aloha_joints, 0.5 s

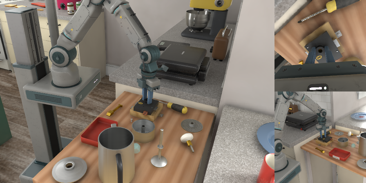R joints -6 31 -24 105 16 47 -77, 542 -106 904, -1 0 -100, 78 -63 -1, 27. Torso joints 482. Base. Camera 737 -1060 1493, -22 84 -49, 96 26 3
[-0.100, 0.543, -0.411, 1.837, 0.284, 0.826, -1.342, 0.25, 0.482, 0.000, 0.000, 0.000]

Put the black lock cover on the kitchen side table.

[-0.083, 0.511, -0.407, 1.784, 0.248, 0.905, -1.384, 0.00, 0.482, 0.000, 0.000, 0.000]
